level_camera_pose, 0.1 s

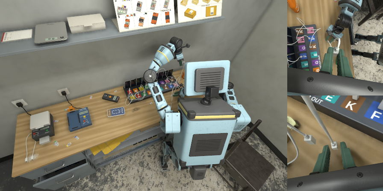R 410 1182 961, -61 74 28, 40 -2 92, 24. L 355 746 939, 42 91 2, 7 -1 -100, 10. Base. Camera 2036, 5 78 62, 100 -6 0
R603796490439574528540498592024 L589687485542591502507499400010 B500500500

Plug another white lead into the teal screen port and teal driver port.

R602796490 L589687485542591502507499400000
